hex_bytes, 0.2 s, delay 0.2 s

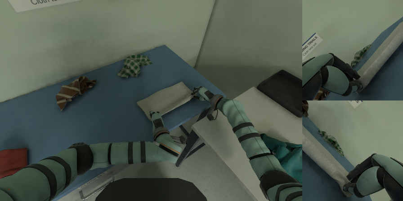R 227 570 462, -32 81 49, -45 -59 67, 4, tips 11 30 104, 17 47 106, 2 46 106. L 14 570 324, -18 81 56, 26 58 -77, 2, tips 13 -31 105, 19 -45 106, 3 -45 105. Base. Head 0 48. Camera 1399, 0 80 60, 100 0 0

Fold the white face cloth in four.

8027D37CC8008008009CB7FC8017FF7FC7FF80280080080080782E7B98008008009E78037FC7FF80280A7F1800800800800800800800800
